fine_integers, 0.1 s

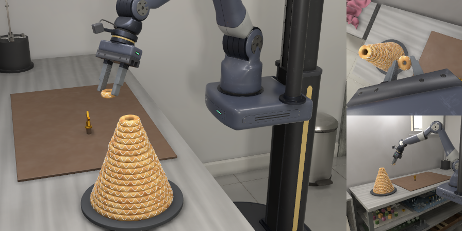R 587 324 261, 39 31 -87, 62 -79 0, 36. Base. Camera 808 1578 725, -28 -88 -39, -95 30 0
58732,32370,26113,-27228,-9423,-7304,3564,0,0,0

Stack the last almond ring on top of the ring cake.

57759,38677,27805,-26747,-10163,-7238,2646,2,-26,-3
